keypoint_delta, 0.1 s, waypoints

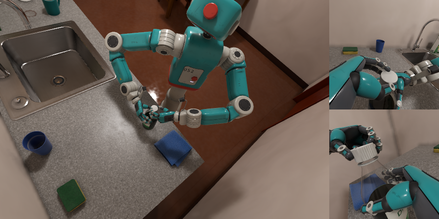R 97 676 357, 92 29 -25, -25 -3 -97, 58, tips 12 -5 82, 15 64 84, 4 61 84, -8 61 81, -19 59 72. L 97 608 355, -58 43 69, 77 2 63, 21, tips 10 -15 82, 16 -44 82, 0 -47 82, -7 -27 38, -14 -27 34. Camera 787, 19 85 50, 98 -22 0

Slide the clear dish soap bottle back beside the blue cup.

R500500500497499487505499514t498540496i498485501m500485497r500492500l500499500 L499502500507500505499502501t499503499i499496500m501497500r500501500l500501500
